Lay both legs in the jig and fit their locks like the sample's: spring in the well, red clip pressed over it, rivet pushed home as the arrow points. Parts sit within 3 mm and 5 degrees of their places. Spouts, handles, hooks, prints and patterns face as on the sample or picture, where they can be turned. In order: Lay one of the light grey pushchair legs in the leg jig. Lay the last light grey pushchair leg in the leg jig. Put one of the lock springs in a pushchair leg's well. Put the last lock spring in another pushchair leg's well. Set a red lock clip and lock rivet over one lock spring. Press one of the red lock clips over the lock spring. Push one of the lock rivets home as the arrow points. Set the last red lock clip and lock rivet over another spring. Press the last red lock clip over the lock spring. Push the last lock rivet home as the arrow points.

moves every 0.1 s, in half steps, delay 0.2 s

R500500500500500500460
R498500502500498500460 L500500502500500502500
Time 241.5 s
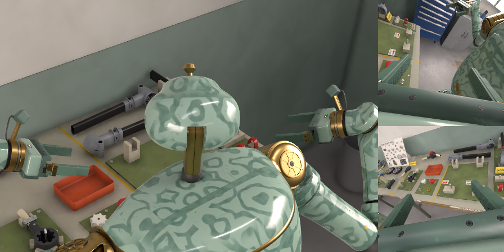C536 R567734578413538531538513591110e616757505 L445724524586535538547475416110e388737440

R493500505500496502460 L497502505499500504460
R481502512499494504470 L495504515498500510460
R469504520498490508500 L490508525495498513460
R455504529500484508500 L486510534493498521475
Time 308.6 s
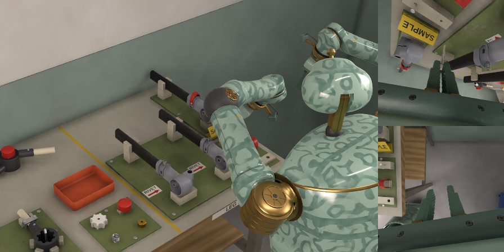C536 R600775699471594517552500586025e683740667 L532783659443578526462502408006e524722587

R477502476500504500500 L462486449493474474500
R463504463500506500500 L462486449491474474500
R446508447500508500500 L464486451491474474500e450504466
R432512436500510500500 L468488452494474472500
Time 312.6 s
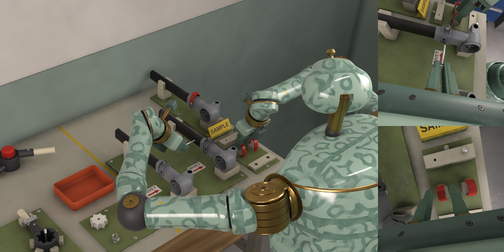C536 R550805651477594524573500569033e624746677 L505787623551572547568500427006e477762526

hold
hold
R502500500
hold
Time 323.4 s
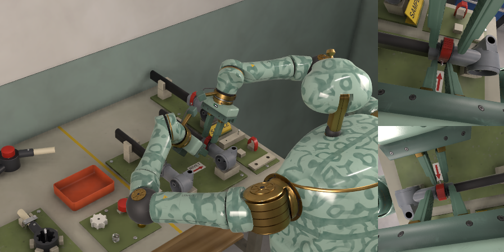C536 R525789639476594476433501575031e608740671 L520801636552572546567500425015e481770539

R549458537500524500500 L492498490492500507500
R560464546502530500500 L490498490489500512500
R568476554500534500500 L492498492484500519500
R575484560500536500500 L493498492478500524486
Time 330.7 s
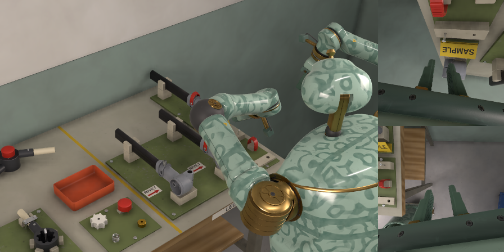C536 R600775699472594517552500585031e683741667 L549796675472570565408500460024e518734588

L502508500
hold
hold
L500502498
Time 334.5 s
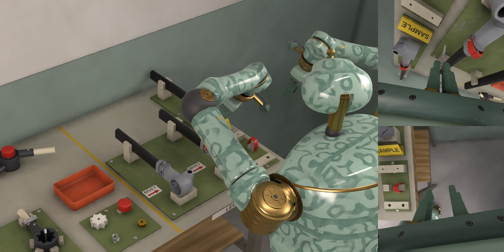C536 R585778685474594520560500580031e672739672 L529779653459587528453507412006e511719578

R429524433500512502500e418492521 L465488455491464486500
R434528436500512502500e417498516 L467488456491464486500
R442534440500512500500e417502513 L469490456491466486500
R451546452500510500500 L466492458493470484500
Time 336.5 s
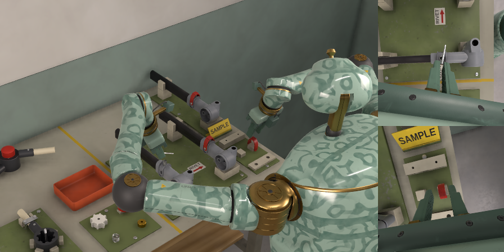C536 R560800661477594524573500569031e639744679 L484784604536588530552508415006e475745518

L457508456510480472500
L460508460510482474500
L465506464509484477500
L475504474506488483500
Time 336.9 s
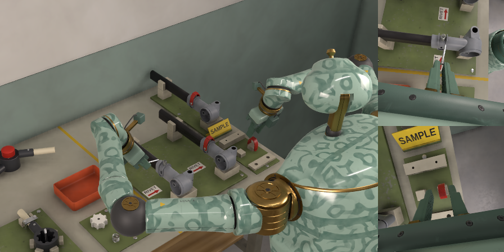C536 R560800661477594524573500569031e639744679 L476786596546578541563503423006e476750506

L487502485504492491500
L495500495
hold
hold
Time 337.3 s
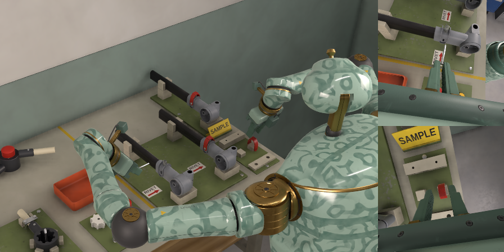C536 R560800661477594524573500569031e639744679 L472787592550573547568500427006e477751501

hold
hold
L500500498500500498500
R498498498 L502500498
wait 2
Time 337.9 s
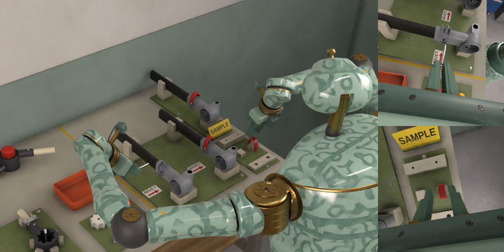C536 R560800661477594524573500569031e639744679 L472787592550572547568500427006e477752502

hold
R502504500
R502510500
R502518498
R502524498
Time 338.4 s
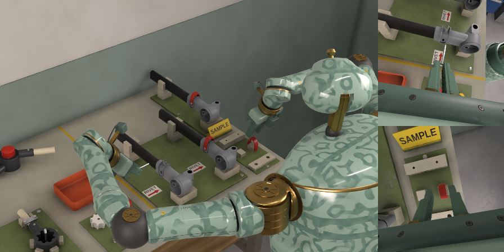C536 R560801661477594524573500569031e639744679 L472787592550572547568500427006e477752501

R502522500
R502514500
R502506500
hold
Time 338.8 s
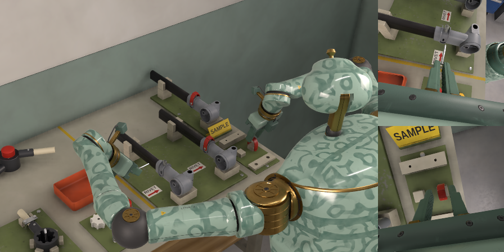C536 R560805661477594524573500569031e639747679 L472787592550572547568500427006e477752501

hold
R500498498500500500470
hold
hold
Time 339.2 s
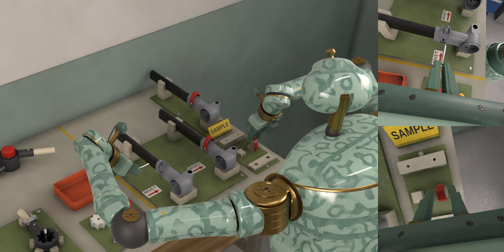C536 R560806661477594524573500569026e639747679 L472787592550572547568500427006e477752501

hold
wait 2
R500492500
R500484500
R500472500
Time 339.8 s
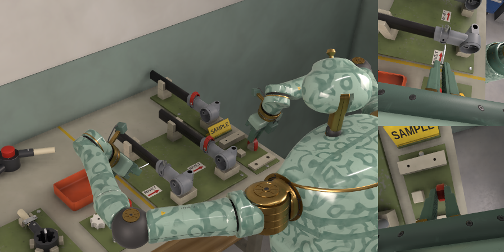C536 R560805660477594524573500569015e639746679 L472787592550572547568500427006e477752501

R500462498500496500500
R495446495500488500500
R490432492500480500500
R484424488500472500500
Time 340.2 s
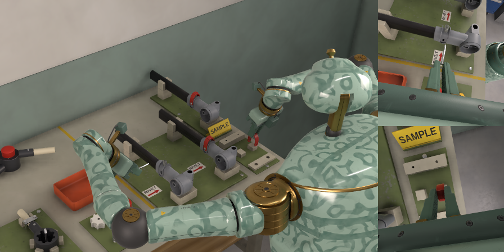C536 R560797660476594523570500571015e639742679 L472787592550572547568500427006e477752501

R481424485500468500500
R474430478500464500500
R465440472500462500500
R453458463500460500500
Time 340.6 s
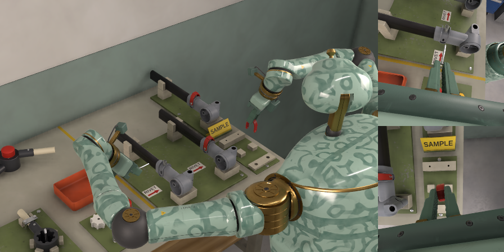C536 R554780656471594516549500587015e638735678 L472787592550573547568500427006e477752501

R444476457500460502500
R437490451500462502500
R434496448500462502500
R432498448500462500500
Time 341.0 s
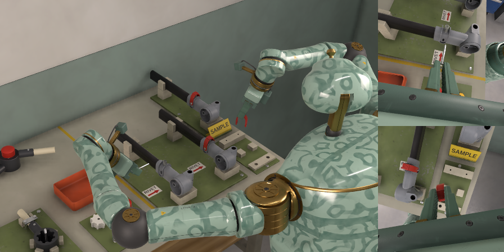C536 R544776648468594508525500597015e627732676 L472787592550573547568500427006e477752501

R430498448500462502500
R430500446500460502500
R430500446500460502500
R432498446500462502500
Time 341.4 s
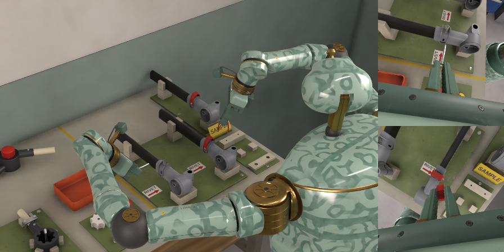C536 R527776636467594497493501600015e612732671 L472787592550573547568500427006e477752501

R434498447500462502500
R434498447500462502500
R432498446500462502500
R430500446500462500500
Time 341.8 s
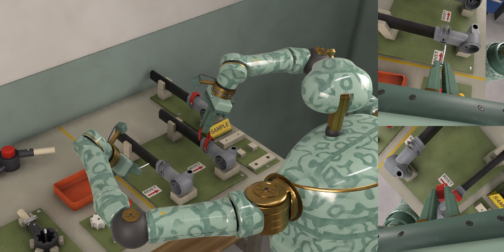C536 R515776626468594489469501595015e598732663 L472787592550573547568500427006e477752501

R432500446500462500500
R435500449500464502500
R439504452500466502500
R445514459502474502500
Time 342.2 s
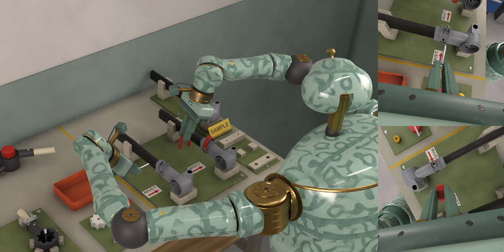C536 R500776614473594480444502583015e584733650 L472787592550573547568500427006e477752501

R456522468502482502500
R472526479500490502500
R486528489500494502500
R495522497
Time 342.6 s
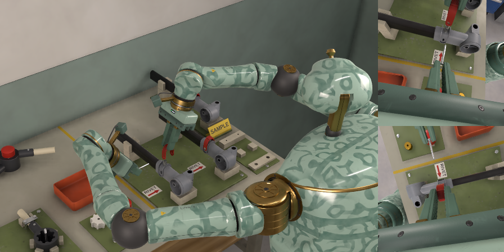C536 R491780607475594476432501573015e575735639 L472787592550572547568500427006e477752501

R500514500
R502506500
hold
hold
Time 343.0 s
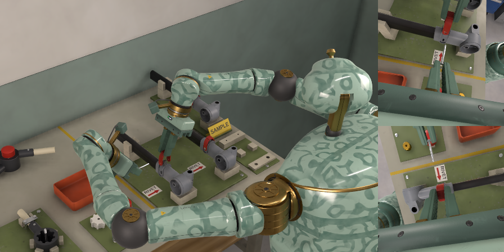C536 R490784607475594476431500573015e574737638 L472787592550572547568500427006e477752501

R500504498 L503502503
R502508498500500498500 L505508505
R502512498 L510516508
R502516498 L514522511
R502518498 L517528514
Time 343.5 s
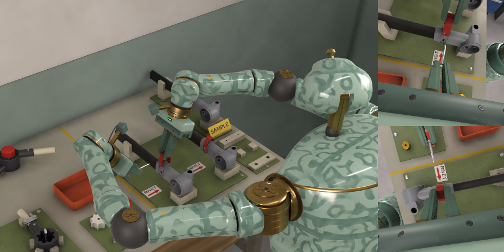C536 R490785607476594476431501573015e574738638 L473789593551572547568500427006e477752502

R502518500 L519532516500500502500
R500520500 L517532516502498502500
R500518500 L513530513
R500512500 L510526510
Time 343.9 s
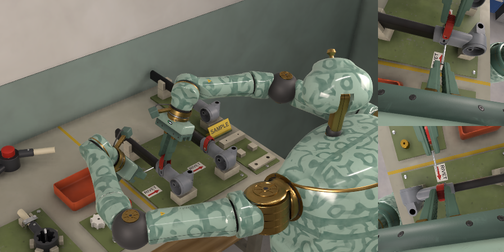C536 R490788606475594476431501573015e574740639 L477796597550573547569500427006e477755503

L508520508
L505512505
L503508503
hold
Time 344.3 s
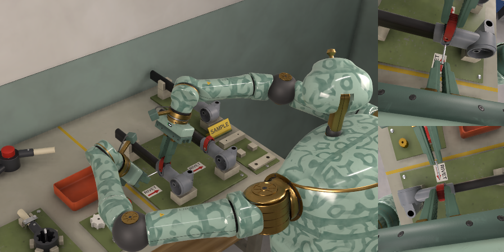C536 R490789606476594476431501573015e574741639 L478800598549573548569501428006e477757504

hold
hold
R502508500
R502512500
R502514500
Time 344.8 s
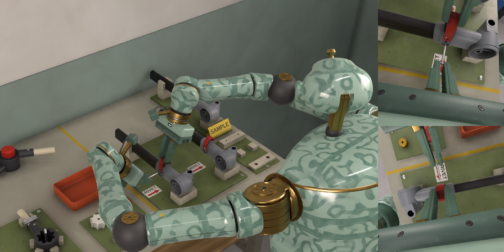C536 R490789606476594476431501573015e574741639 L479801599549573548569501428006e477757504

R500514500
R500514500
R502514500
hold
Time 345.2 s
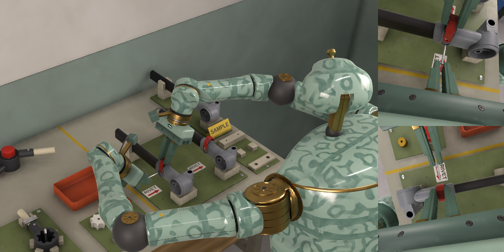C536 R490791606476594476431501573015e574742639 L479801598549573548569501428006e477757504

hold
hold
hold
L503500503
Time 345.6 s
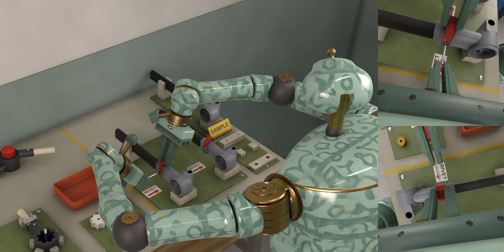C536 R490791606475594476431501573015e574742639 L479801598549573548569501428006e477757504

L505502505
L507502506498500500500
L507500506
L507498506
L505500505
